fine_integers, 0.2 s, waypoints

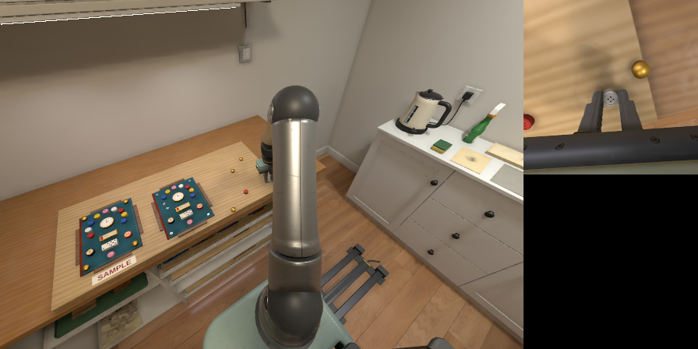R 495 -267 31, 0 0 -100, -24 -97 0, 19. Base. Camera -1 105 700, 58 -39 -72, -56 -83 0
49515,-26688,3131,-31151,3826,-8,1915,0,0,0

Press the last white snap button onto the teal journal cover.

49625,-26526,5734,-31174,3946,56,36,6,38,1
